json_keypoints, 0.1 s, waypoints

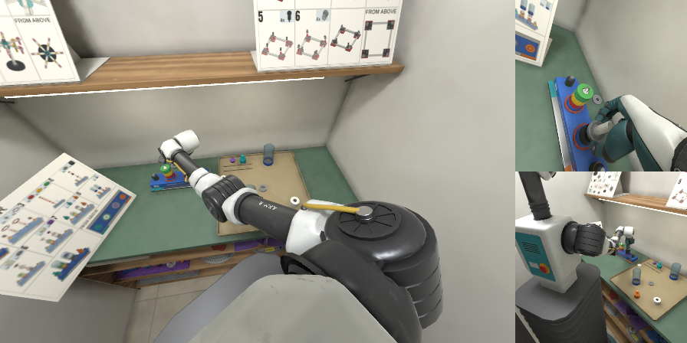R 695 -112 111, 0 0 -100, 98 21 0, 35, tips 14 20 124, 24 70 126, 6 70 125, -10 41 61, -22 40 55. Base. Head -38 50. Camera 54 -50 720, 50 -40 -77, -62 -79 0
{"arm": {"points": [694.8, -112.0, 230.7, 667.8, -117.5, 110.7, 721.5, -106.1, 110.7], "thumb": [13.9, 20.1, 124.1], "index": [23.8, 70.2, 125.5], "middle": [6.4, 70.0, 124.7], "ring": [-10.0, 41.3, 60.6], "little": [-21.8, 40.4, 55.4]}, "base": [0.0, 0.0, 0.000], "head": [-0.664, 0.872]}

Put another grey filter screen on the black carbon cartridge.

{"arm": {"points": [694.7, -112.1, 227.1, 675.0, -116.1, 107.1, 714.9, -107.7, 107.2], "thumb": [14.5, 24.0, 123.7], "index": [23.5, 68.2, 125.2], "middle": [6.4, 68.5, 124.1], "ring": [-10.1, 41.5, 61.2], "little": [-21.4, 40.4, 55.5]}, "base": [-0.3, -0.6, 0.000], "head": [-0.661, 0.873]}
